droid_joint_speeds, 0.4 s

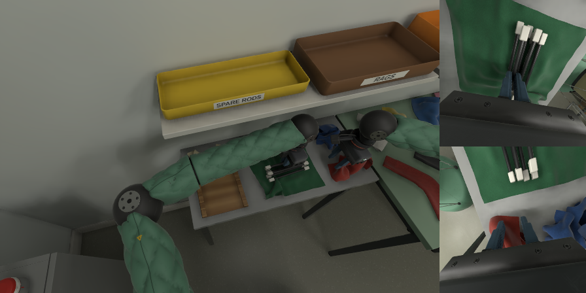R joints 90 60 -86 118 96 -86 -35, 678 -268 58, 0 14 -99, 100 4 0, 35. L joints 90 20 -88 100 90 -92 -4, 724 -92 43, 0 0 -100, -100 -10 0, 7. Torso joints 450. Base. Camera 417 211 748, 52 -9 -85, -21 -98 -3

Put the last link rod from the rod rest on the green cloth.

[0.00, 0.00, 0.00, 0.00, 0.00, 0.00, 0.00, 0.69, -0.02, -0.03, -0.01, -0.02, -0.03, 0.02, 0.01, 0.94, 0.000, 0.000, 0.000, 0.000]
